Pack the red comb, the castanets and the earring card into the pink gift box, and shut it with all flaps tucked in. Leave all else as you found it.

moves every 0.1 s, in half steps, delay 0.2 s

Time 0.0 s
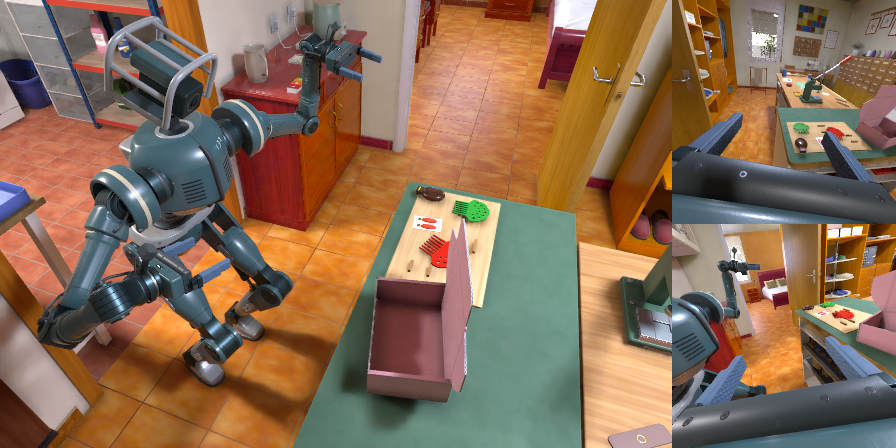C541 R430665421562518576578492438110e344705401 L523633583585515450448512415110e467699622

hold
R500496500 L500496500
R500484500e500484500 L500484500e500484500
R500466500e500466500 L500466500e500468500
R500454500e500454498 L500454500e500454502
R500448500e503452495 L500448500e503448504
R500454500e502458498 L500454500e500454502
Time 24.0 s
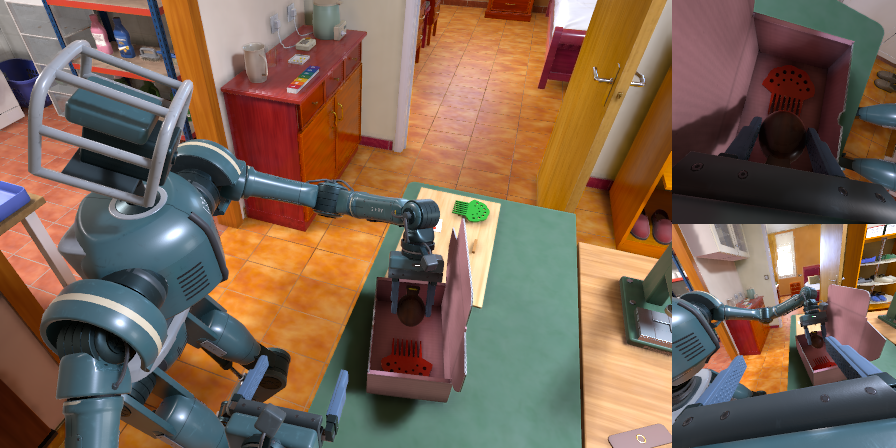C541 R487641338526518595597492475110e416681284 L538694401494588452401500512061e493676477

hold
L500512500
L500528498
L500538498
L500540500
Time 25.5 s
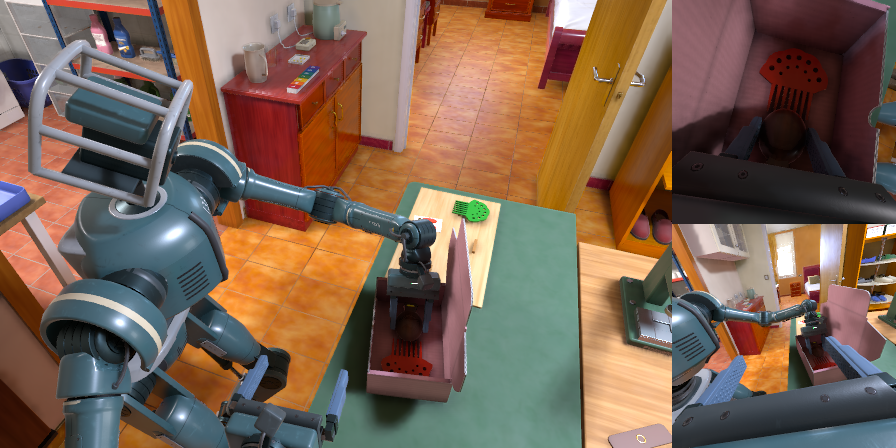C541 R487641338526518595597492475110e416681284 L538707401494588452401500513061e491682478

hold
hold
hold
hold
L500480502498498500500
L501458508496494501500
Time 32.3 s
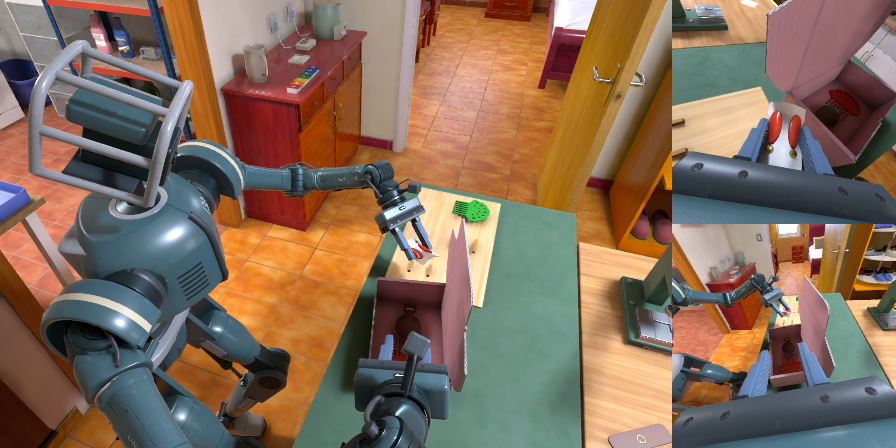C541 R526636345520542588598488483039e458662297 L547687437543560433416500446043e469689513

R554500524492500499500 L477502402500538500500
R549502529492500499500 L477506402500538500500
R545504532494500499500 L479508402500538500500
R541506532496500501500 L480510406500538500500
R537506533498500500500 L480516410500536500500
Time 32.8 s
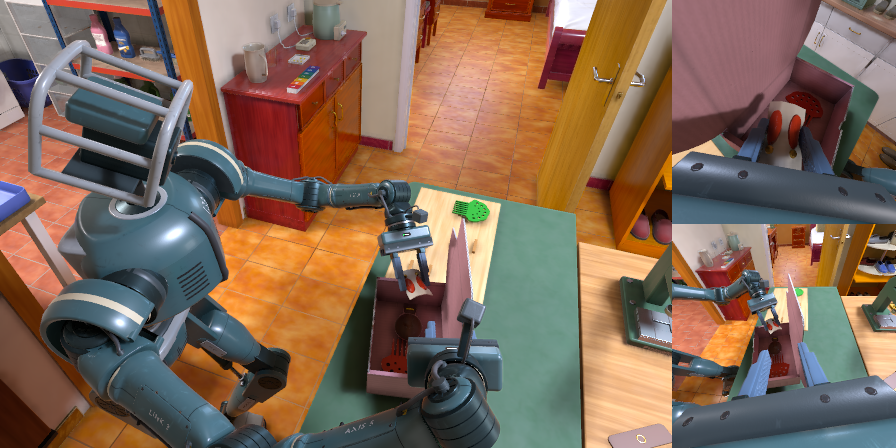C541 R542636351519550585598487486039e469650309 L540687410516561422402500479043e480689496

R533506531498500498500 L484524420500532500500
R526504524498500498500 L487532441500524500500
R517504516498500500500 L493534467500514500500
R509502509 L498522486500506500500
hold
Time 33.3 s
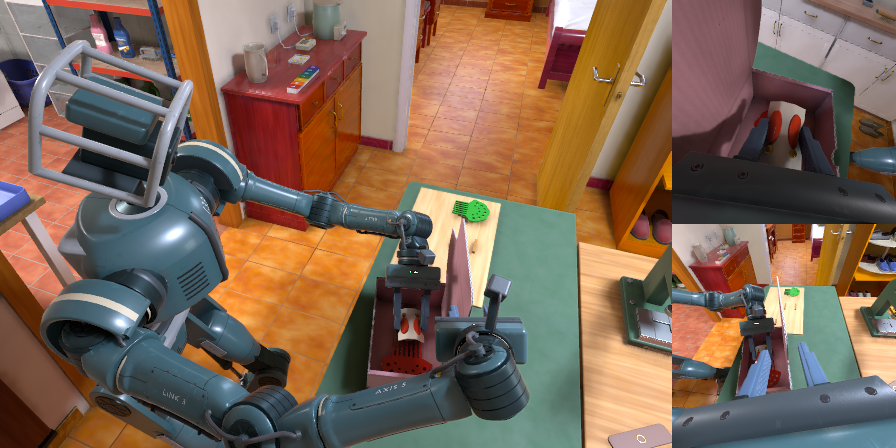C541 R551638359518552583598486487039e475644319 L536693388492561421401500510043e488687478

L500500500
hold
hold
L499512494
L498526486
L497538480e491518481
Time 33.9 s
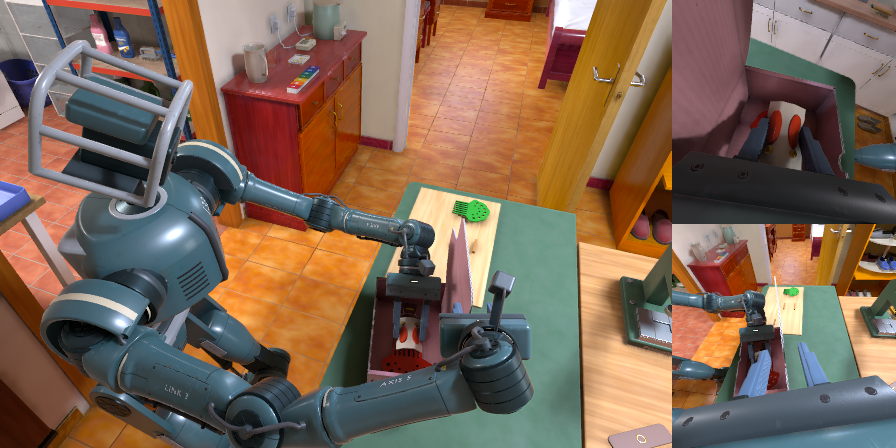C541 R553638360518552583598486487039e476643321 L535695386490561421401500513043e488687476

L499542478
L500536484
L499528492
L500522498
L500516498
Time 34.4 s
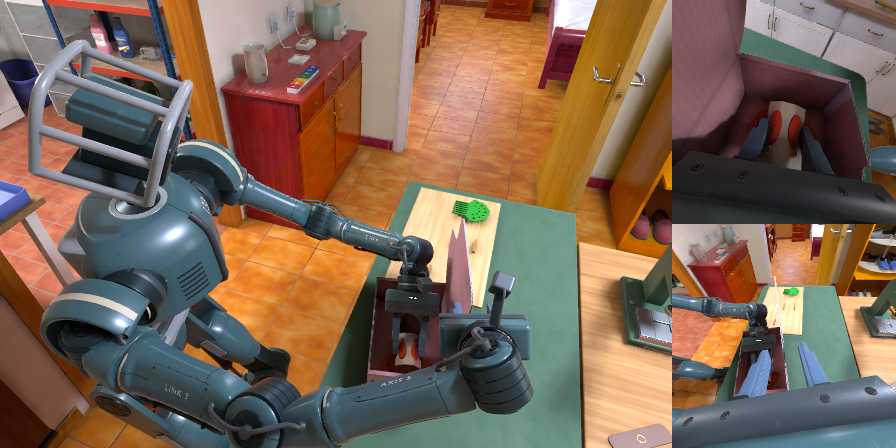C541 R553638360518552583598486487039e476643321 L535704382490561421401500513043e486691472

L500508500
hold
hold
L500500500
L500500500500500500522
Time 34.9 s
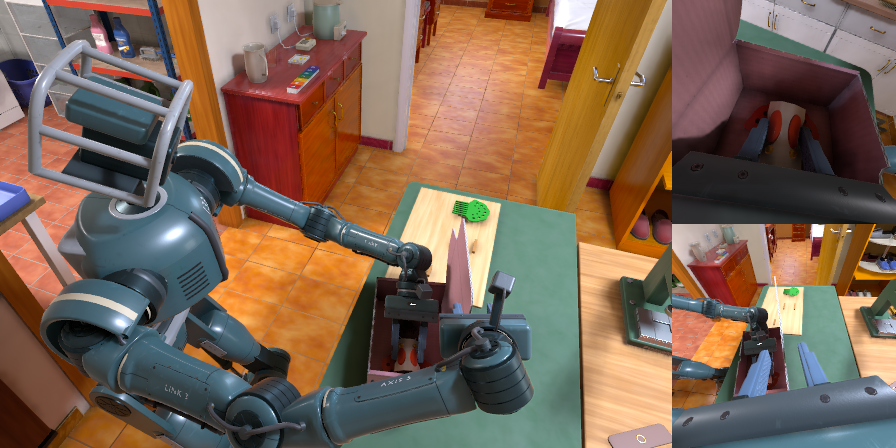C541 R553638360518552583598486487039e476643321 L535708382490561421401500513043e485692472

hold
hold
hold
hold
hold
R505508518500500502495 L500482500
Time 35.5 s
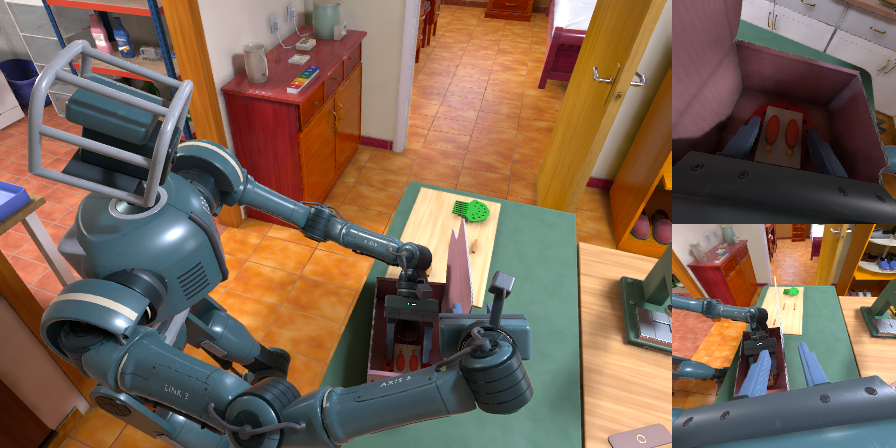C541 R553638360518552583598486487039e476643321 L535708381490561421401500513065e485692472

R508518537501500504500 L498464502500500500495
R510528551501500504495 L496452517503500495500
R508532553500500502495 L493454535507500491495
R503528546499500494495 L490470552508500487500
R497520535498500484495 L487488563509500482495
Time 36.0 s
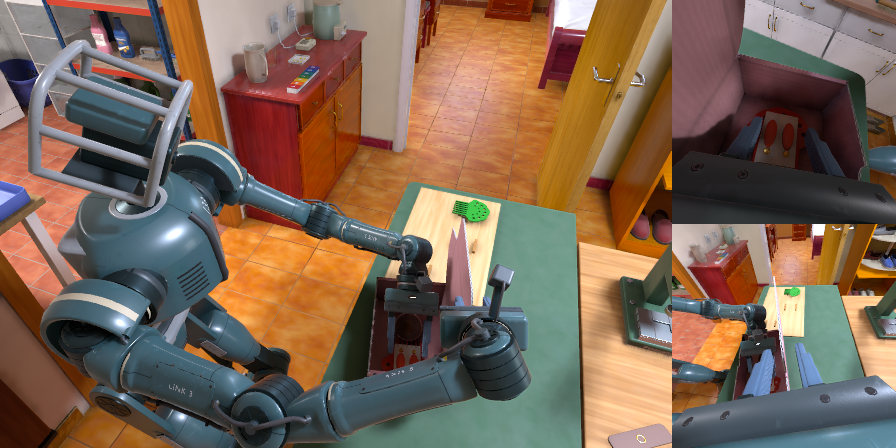C541 R554640365517552583598488487031e477645323 L535703382490561421401500513060e486690474

R492512517496500474495 L484498565511500482500
R489506506497500466495 L481500560510500486495
R488502500497500464495 L477502538507500491500
R488502500496500462495 L476506518501500496495e485512520
R488502500496500462495 L484504504500500500500e491512505
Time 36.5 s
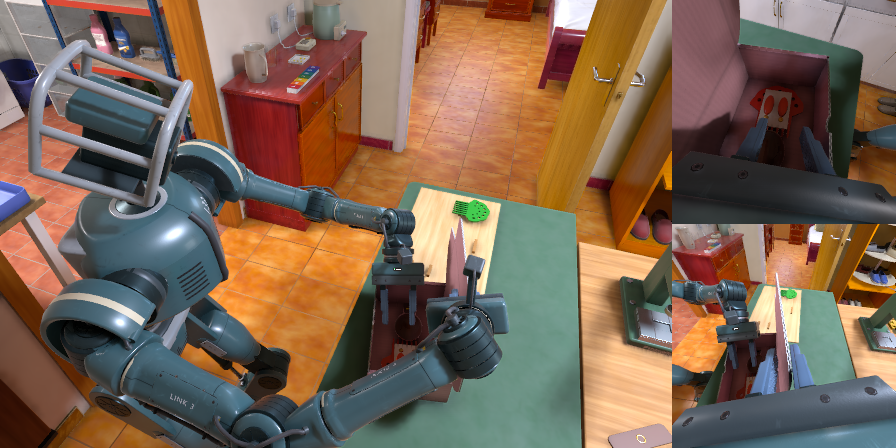C541 R553646375524552582596475487019e475656319 L531697397500568427402513513046e483689489

R490504500496500462500 L494502501500500502496
R492506499496500462497
R492508501496500462500 L500500500500500500500
R492508501496500460497
R492510501496500460500e474544488
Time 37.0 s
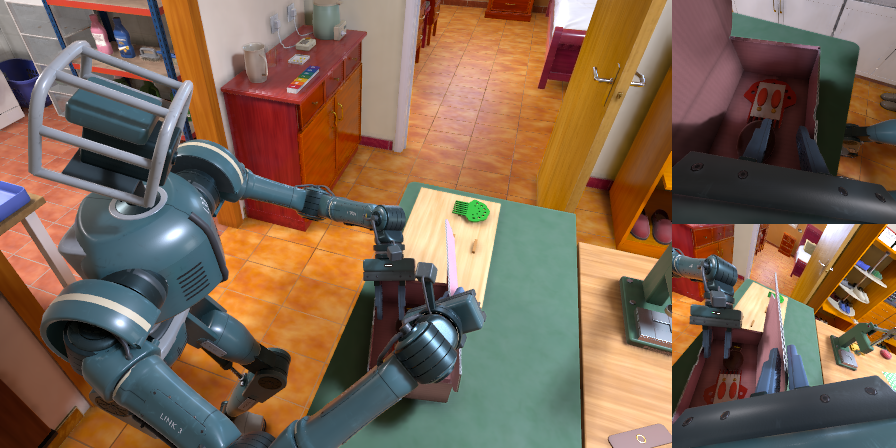C541 R550647375542543580580440490011e468666311 L527698401501570428402515513036e481691492

R492508501498500460497e473548492
R494510501498500462500
R494510499496500460500
R494508499496500460500
R494508499496500462500
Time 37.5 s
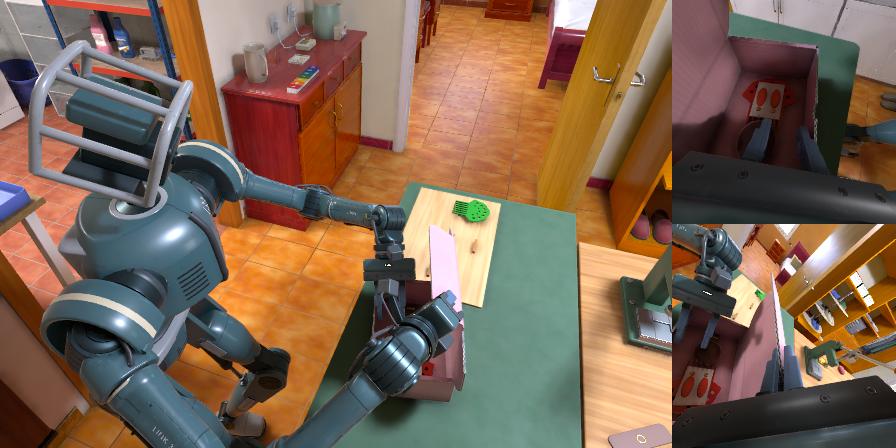C541 R547650376555529578554416493003e461677308 L528698401502570428402516513036e481691492

R496508501495500464500
R498508500496500472500
R498506500497500480500
hold
hold
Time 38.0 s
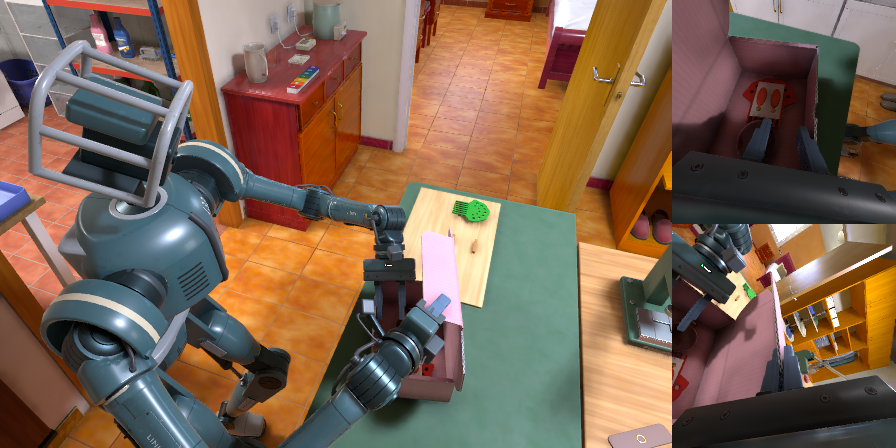C541 R546652376562514577525403497003e455686307 L528698401502570428402515513036e481691492

R500500500500502498500
hold
hold
R502498500501500506500
R502496500502500514500
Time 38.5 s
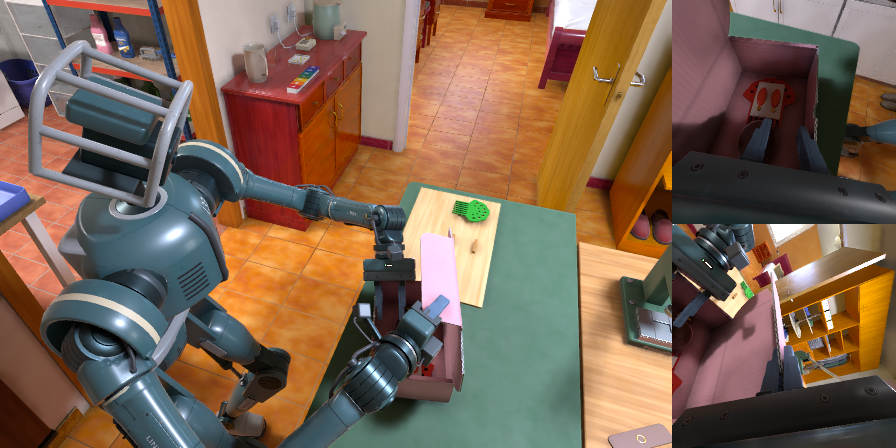C541 R545652376563511577521402497003e454687307 L527698401502570428402515513036e481691492

R504494499503500522500
R504494499502500528528 L500498502
R504492499503500534500 L501484510
R504494499503500536500 L503466520
R506496499505502536500 L509448531
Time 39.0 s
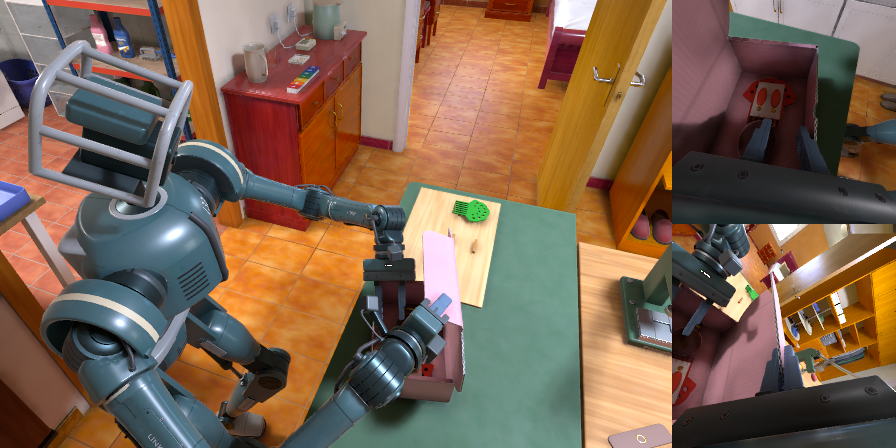C541 R546651376560519578536407495008e457682307 L527698401502570428402515513036e481691492

R506494499505502536514 L514436540500498502500
R504492499503500536500 L526432553501496506500
R504494501503500536500 L535434559501494508500
R506494499505500536500 L542434562501492508500
R506494497505500536500 L544436564501492508500
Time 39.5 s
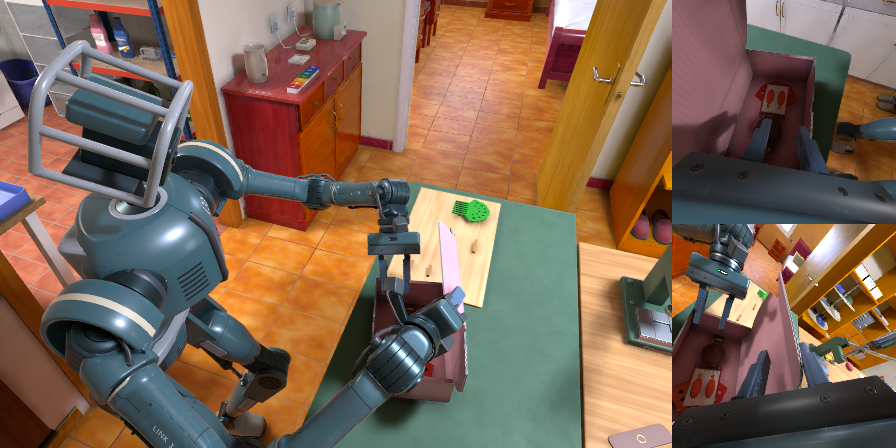C541 R547649375551535579565425491040e463673308 L531684410501570429402514511036e484684496

R501492492503500536500 L544436564503492510500
R495488482504500538500 L546436564503490510500
R482478462504500538500 L550436561501490508500
R471472444503502536500 L557442556501492508500
R476476433499504535500 L568458536501494506500
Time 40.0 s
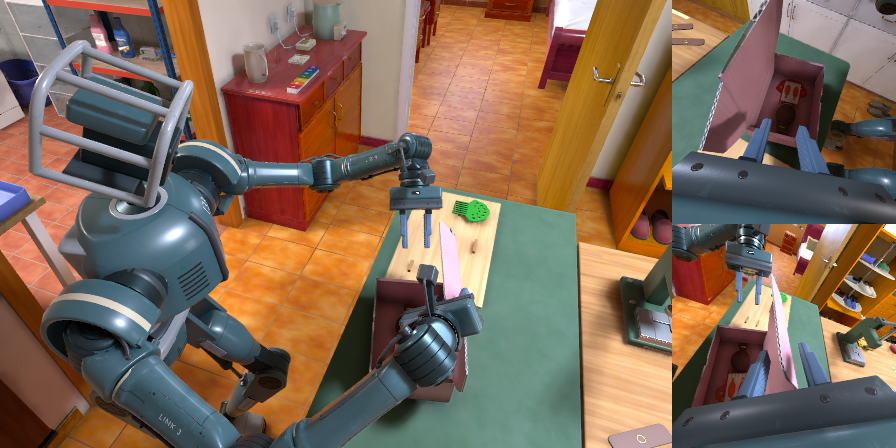C541 R548648374538545580585448489040e469664311 L541668426501571430400506505036e489670498

R489488427495508533500 L575476515
R508504430489512532500 L563492503502498502500
R518520435484514531496 L544500497
R526538447484516527500 L524502496
R529554461484514525500 L510502497
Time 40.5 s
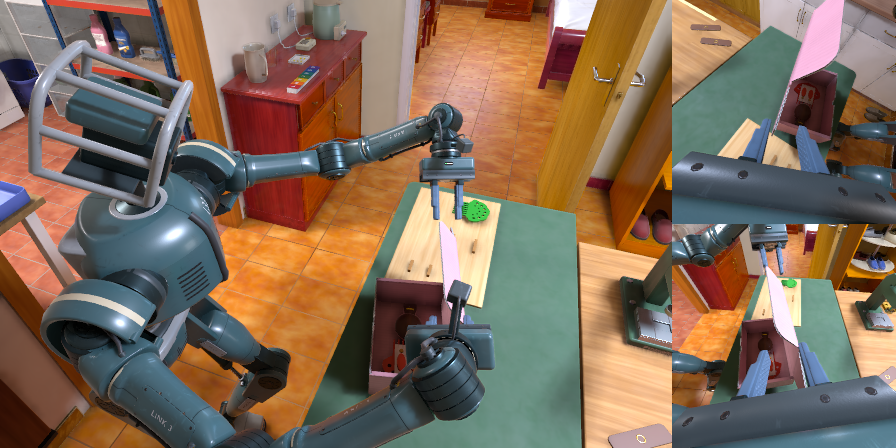C541 R544643358525556579596478484040e469653308 L558657436501571430400501500036e495654490

R525554476487512520500
R518540485490508514500
R511522492
hold
hold
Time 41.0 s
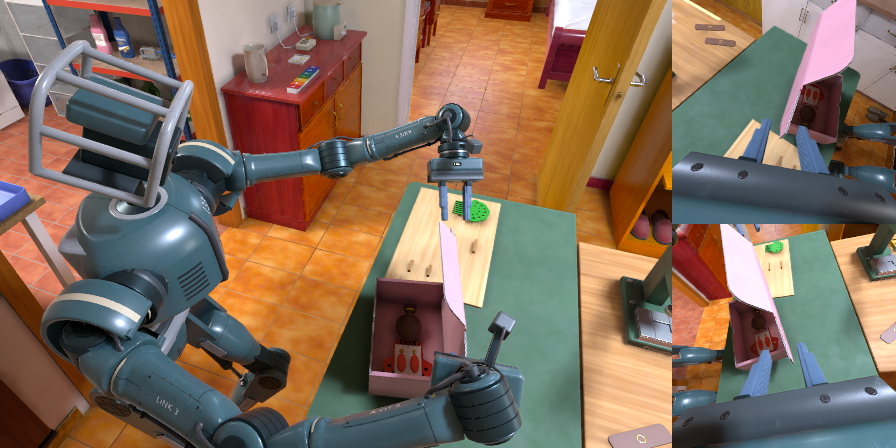C541 R550655346519571568596499473036e472647313 L562657435501572430400500499036e497652487

R500500500
R500504502500500500497 L500502500500500498497
R504512512499498496500 L495510493499498496500
R508522523499496494497 L487520482499496494500
R506532529499498494500 L490528471499498496497
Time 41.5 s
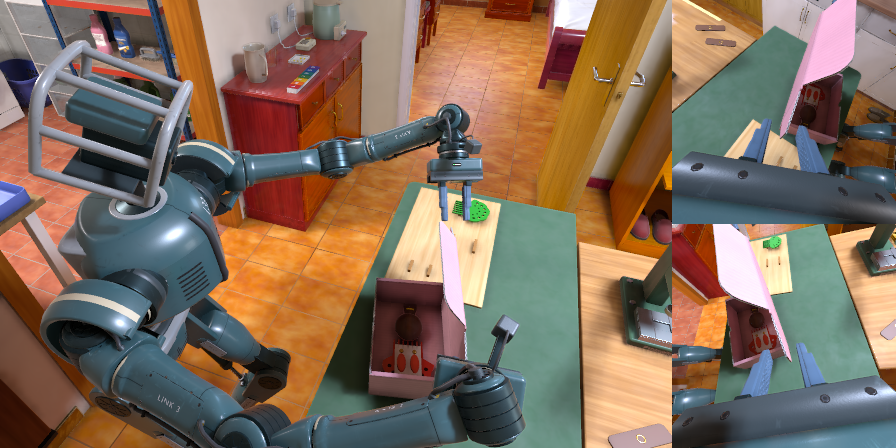C541 R551656347519572567596499473033e472647314 L562657435502572430400502499033e496652488

R505536534500500498497 L495532466
R504534530 L497532468500500500497
R504528528500500500497 L496528474
R500516516 L496516484500500500497
R499504504500500500497
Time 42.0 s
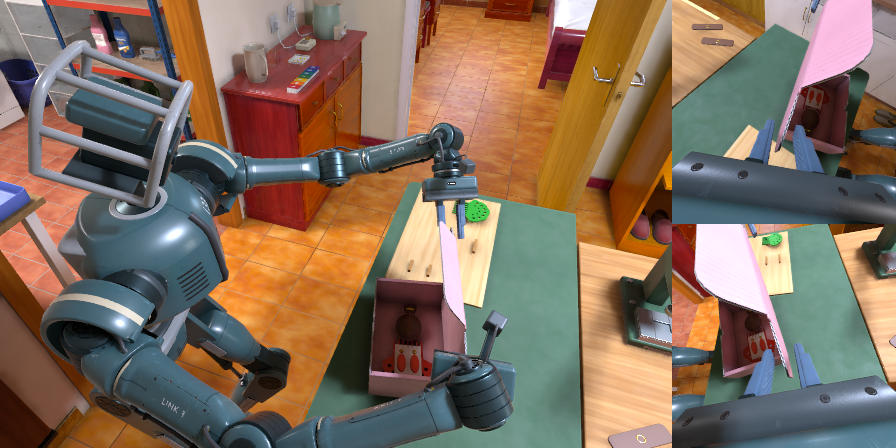C541 R553664354520572567597496475026e472653314 L560665428505572430400504497027e495660489

R496500501 L498500500500500500497
R496500501500500500497 L496500501
R496500501 L494500501500500500497e498508500
R494500501500500500497 L494500501e496510501
R494500501502506500500 L494500499500494498497
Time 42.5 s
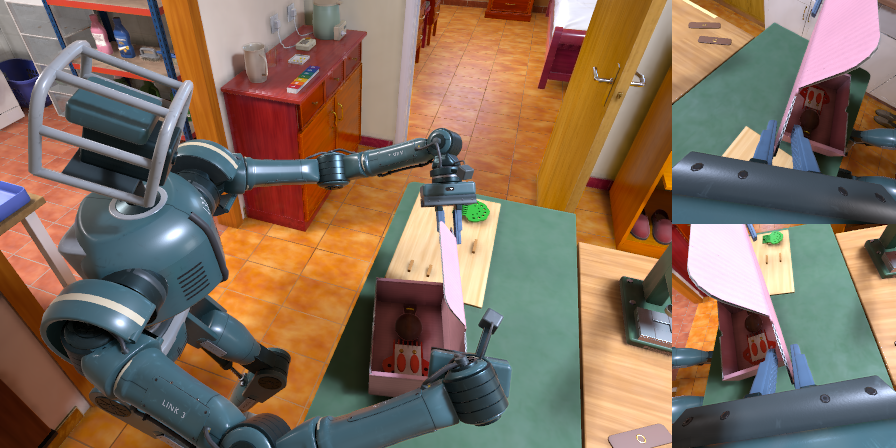C541 R552666356521572567597496475019e472655314 L559666427505572430400504497018e495662489

R494500501502514498497 L494500499498486498500
R492502501499524496500e475532471 L492500499498476498497
R490502503501532496497 L490500500497468496500
R488500504501536496500 L488500498497464496497
R489500506501538496497 L488500498497464496500
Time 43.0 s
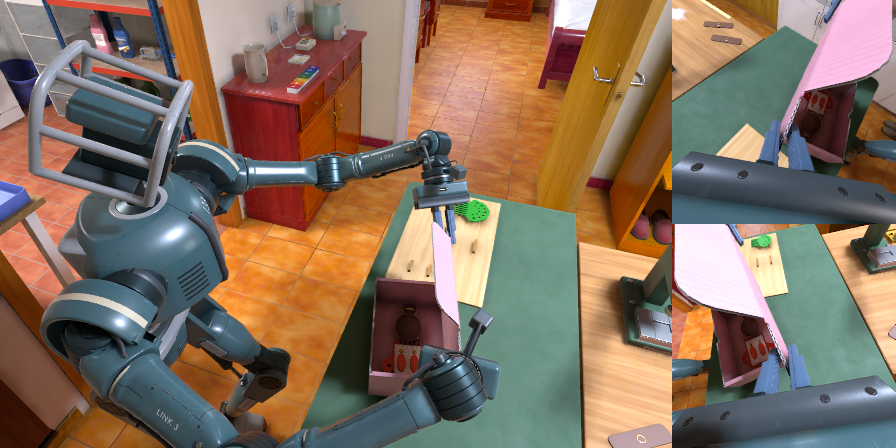C541 R551666356528571564594495465014e469659310 L558666426512571431401505487012e493666492

R489500508503536495500 L488502498497464496497
R489502506503536495497 L487502496495462497500
R491502505503538495500 L489502496495462497500
R490500503504538497500 L490502498496462499497
R491500505504538497500 L489502496496464499500
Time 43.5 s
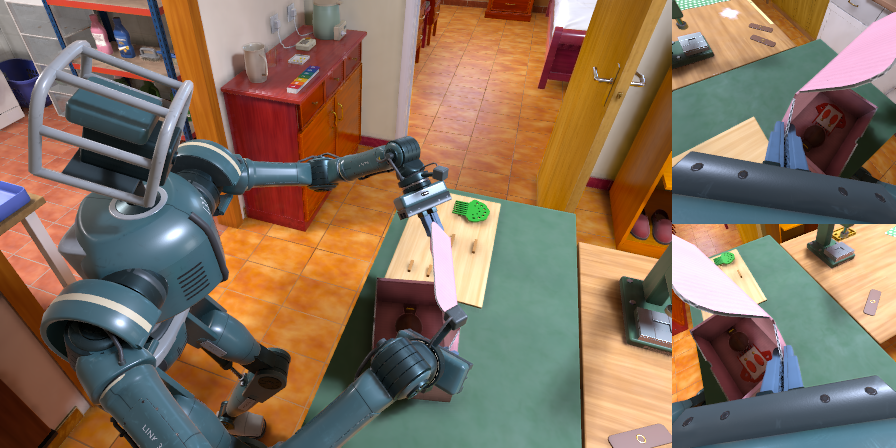C541 R547666358551569552577492436003e461665301 L554667426538568437411508455003e487672500

R491502507503538495500 L489502496496462499500
R493502507503538495500 L489502496495462497508
R493500507505538495500 L489502494495464497500
R493502509505538495500 L491502493494464499500
R493500509503536495500 L491502493494464499500
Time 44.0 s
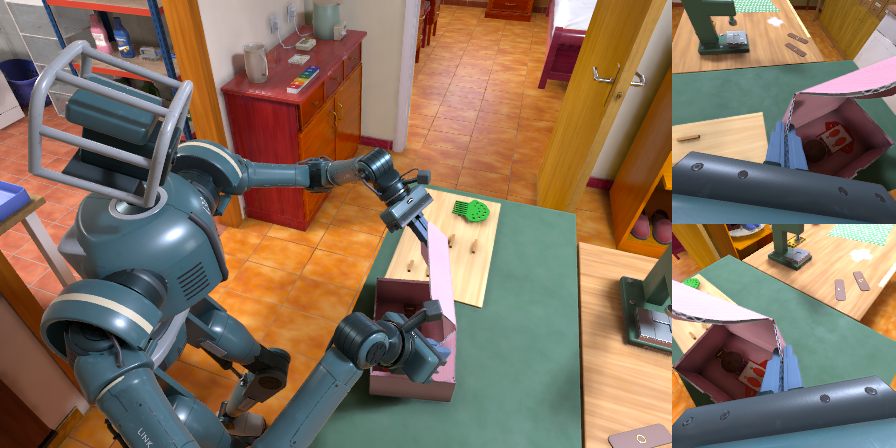C541 R545667360570564532547493412002e458667299 L551667424561564454435508424003e485675502

R493500509504536497500 L493502491494464499500
R496502511506536497500 L493502491494464499500
R496502511505536495500 L492502489494464499500
R496502513505536495500 L492502489493466497500
R496500513505536495500 L492502489493466497500e518486469
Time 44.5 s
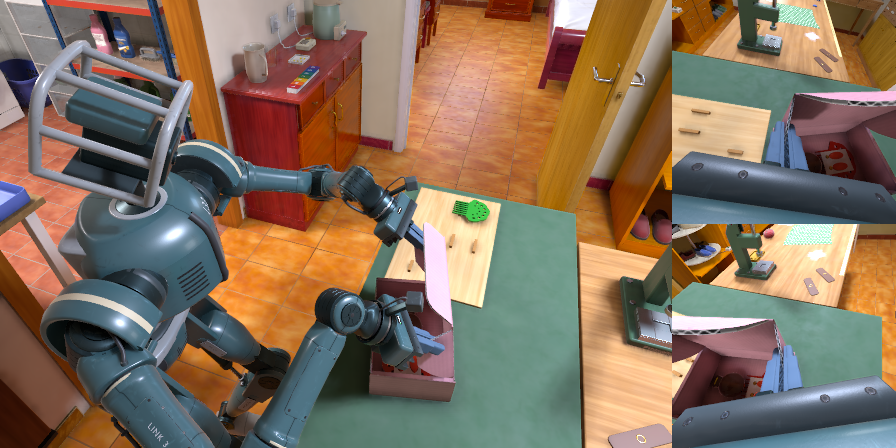C541 R543667362579561509514496401002e461669303 L549667422575560474465504407003e487677496

R496502513505534495500e527492530 L492504489493466497500e519474477
R492506513504532489500e519484519 L488506490493468493500e515478481
R484510515504526483500e512486510 L482510491492474487500e509486491
R475516512503516479500e499496494 L473518492491484481500e502480516
R467524511501506478500e487506484 L465526495493496479500e502452540
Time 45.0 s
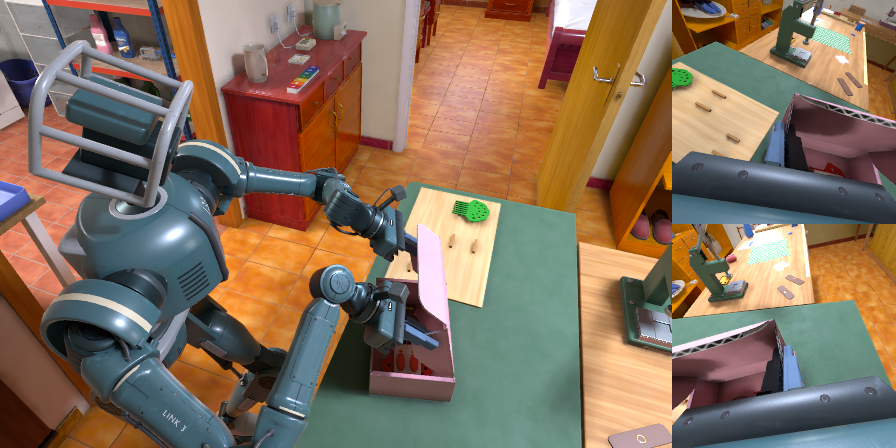C541 R542668364582556487483501401002e467668311 L547668421583556495494499400003e491674488

R465532509500496484500e482496472 L463534497496506484500e499444549
R465542509499490494500e480474465 L462544500499510496500e498452543
R467552509496484501508e484452462 L464554501502514502500e494452537
R473556506493482505500e489432467 L470558501507518503500e495438533
R481554505489484506500e497416478 L478556501511516504500e503424518
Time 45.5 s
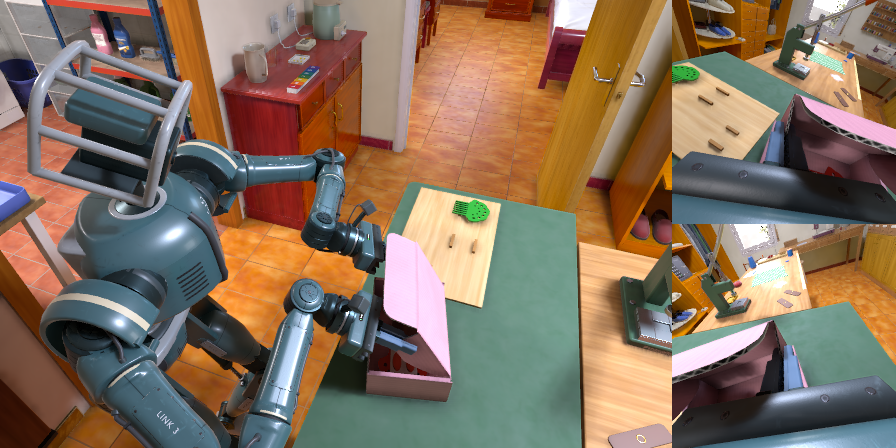C541 R533674366590539483479507403003e464666305 L538675421592540497499494400003e492664496

R486548502489486506500e505410495 L484548502511514504500e503422506
R494534501e504438501 L492534501e504450499
R500518502 Le502478498
hold
hold
